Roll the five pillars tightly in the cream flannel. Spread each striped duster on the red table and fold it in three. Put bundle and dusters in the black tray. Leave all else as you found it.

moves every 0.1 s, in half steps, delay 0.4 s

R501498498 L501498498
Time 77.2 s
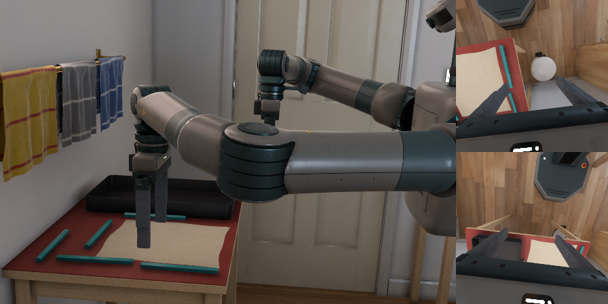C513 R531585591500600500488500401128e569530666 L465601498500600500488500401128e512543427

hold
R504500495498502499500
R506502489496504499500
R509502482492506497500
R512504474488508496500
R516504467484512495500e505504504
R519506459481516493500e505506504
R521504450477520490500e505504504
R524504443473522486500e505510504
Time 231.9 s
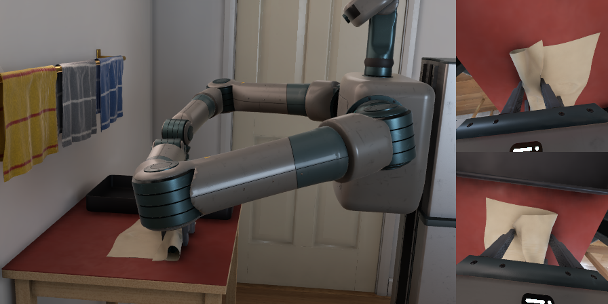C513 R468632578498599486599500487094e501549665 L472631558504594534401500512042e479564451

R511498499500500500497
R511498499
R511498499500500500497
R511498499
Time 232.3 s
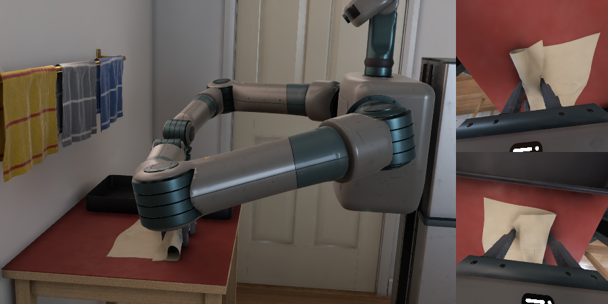C513 R469632578498599486599500487088e501549665 L472631558504594534401500512042e479564451

R511498499500498500497
R511498499
R510498500500500500497
R510500500
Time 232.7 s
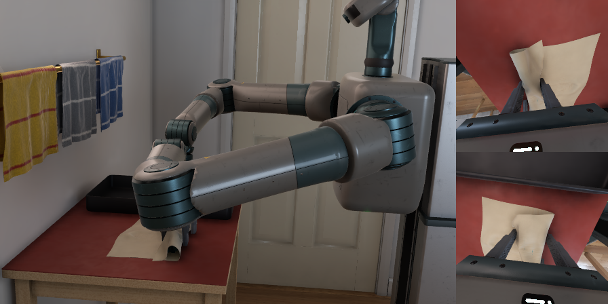C513 R471632578498599486599500487082e501549665 L472631558504594534401500512042e479564451

R510500500500500500497
R510498497
R510498497500500500497
R508498499
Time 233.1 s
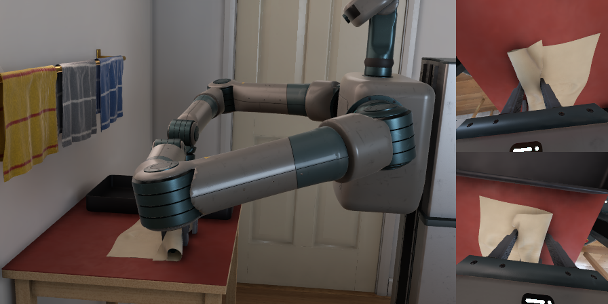C513 R472632578498599486599500488076e501549666 L472631558504594534401500512042e479564451

R508498499500500500497
hold
R503498500500500500497
hold
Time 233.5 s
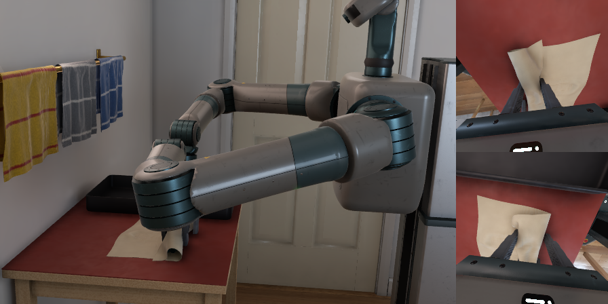C513 R474632578498599486599500488070e502549666 L472631558504594534401500512042e479564451

R501498498500500500497
hold
R503498500500500500497
hold
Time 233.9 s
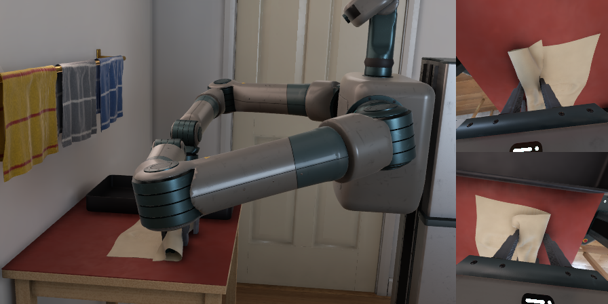C513 R474632578498599486599500488064e502549666 L472631558504594534401500512042e479564451

R502498501499500502497
hold
R500498500500500500497
hold
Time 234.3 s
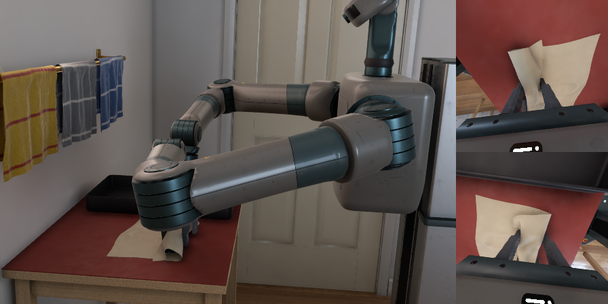C513 R474632578498599486599500488058e502549666 L472631558504594534401500512042e479564451

R501498498500500500497
hold
R503498500500500500497
hold
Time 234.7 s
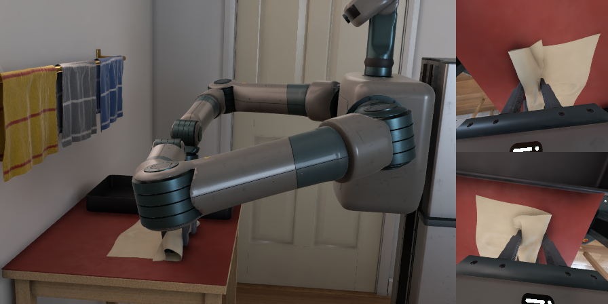C513 R474632578498599486599500488052e502549666 L472631558504594534401500512042e479564451

R502500501500500500497
hold
R503500500500500500497 L500498500500500500497
L502498501500500500496
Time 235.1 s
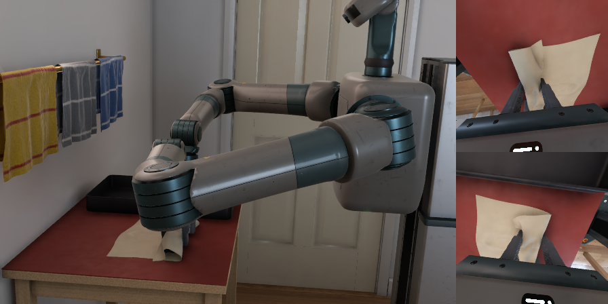C513 R474632578498599486599500488047e502549666 L472631558504594534401500512042e479564451

R503498500502500501497
L503498500500500500503
hold
hold
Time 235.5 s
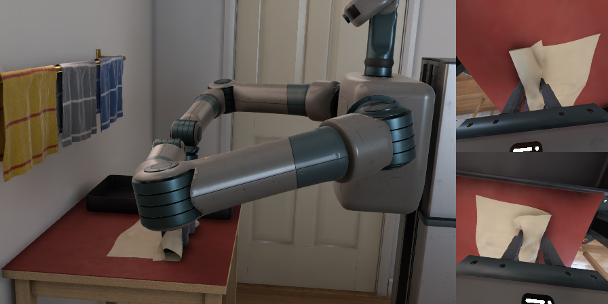C513 R474632578498599486599500488041e502549666 L472631558504594534401500512039e479564451

hold
hold
R503498500500500500503
hold
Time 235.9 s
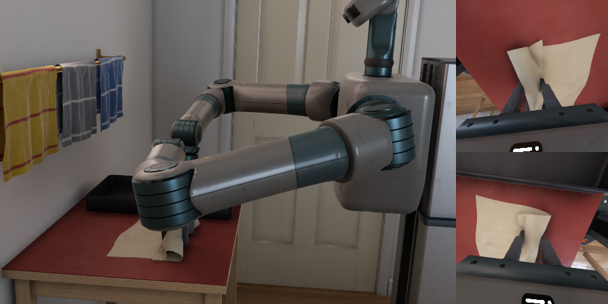C513 R474632578498599486599501488039e502549666 L472631558504594534401500512041e479564451

R503498500500500500497
hold
hold
hold
hold
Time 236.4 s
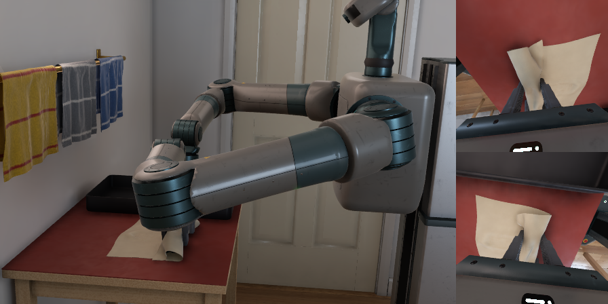C513 R474632578498599486599500488042e502549666 L472631558504594534401500512041e479564451

R500498500500500500511 L503498500500500500509
hold
hold
hold
hold
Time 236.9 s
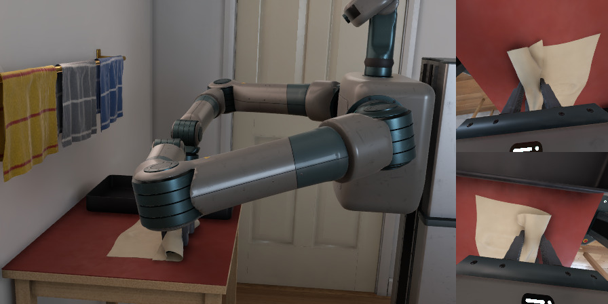C513 R474632578498599486599500488044e502549666 L472631558504594534401500512051e479564451

R502490501 L500490497
R503478502 L501478493
R504460505 L500460487
R504444508500500500497 L500444480500500500497
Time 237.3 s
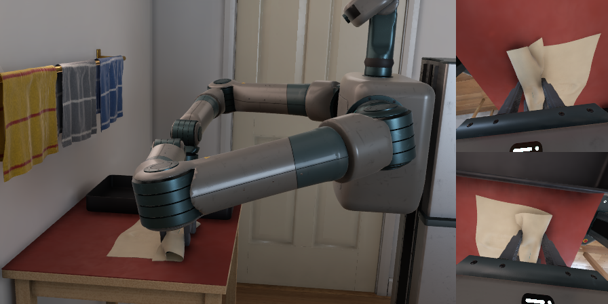C513 R474632578498599486599500488050e502549666 L472631558504594534401500512050e479564451

R495440509 L492442478497500500500
R486448512503500500495 L482450481494500501495
R469468511506500499496 L465468486489500501500
R453484512507500501495 L449486491483500502495
